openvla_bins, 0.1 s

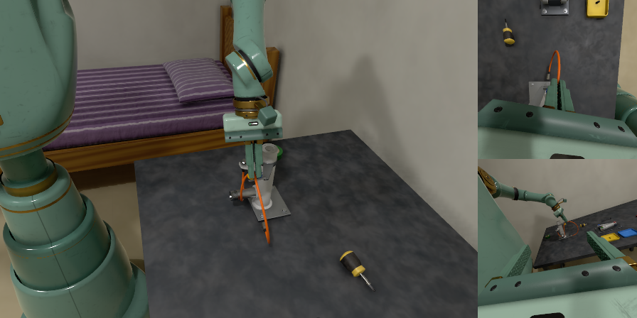R -489 -18 440, 93 -12 34, 33 68 -66, 110. L 33 25 666, 7 94 34, -100 9 -4, 3. Camera 624, 5 -78 -62

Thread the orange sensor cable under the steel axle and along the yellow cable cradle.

128 128 128 128 128 128 255 129 132 128 128 125 127 1
